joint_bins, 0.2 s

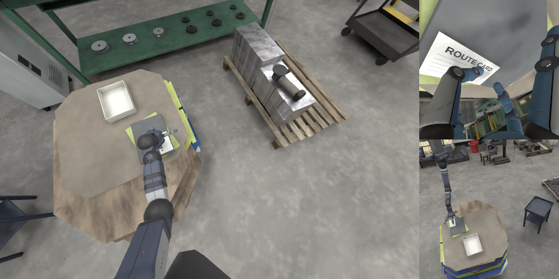R joints -52 23 71 -7 -66 1, 324 450 538, 26 41 -88, 46 75 48, 32, tips 0 -25 148, 112 0 131, 0 23 147, -112 0 131. Torso joints 142. Base. Camera 246 32 1285, 30 21 -93, 57 -82 0

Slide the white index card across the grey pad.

134 123 134 120 127 130 52 128 128 128 128 128 128 128 128 128 128 128 128 128 128 128 128
